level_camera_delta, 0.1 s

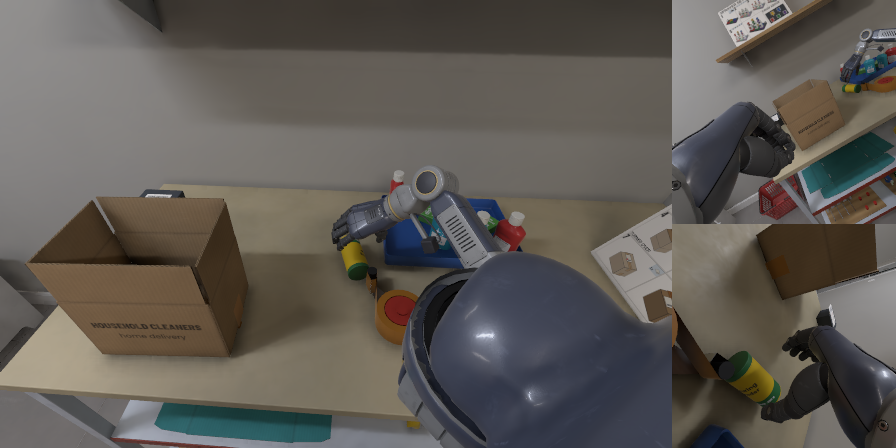R 58 518 535, -9 91 42, -98 0 -21, 82, tips 15 -2 124, 21 96 125, 4 95 125, -13 96 122, -28 97 106. L -500 278 -71, 29 86 42, -15 47 -87, 0, tips 15 -41 123, 22 -51 125, 5 -49 125, -13 -51 122, -28 -53 109. Base. Head -45 41. Camera 630, 0 65 76, 100 0 0

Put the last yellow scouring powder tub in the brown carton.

R499514503500500500499t500500500i500500500m500500500r500500500l500500500 L500500500t500498499i499503499m500501500r500500500l500500500 B500500500 E500500
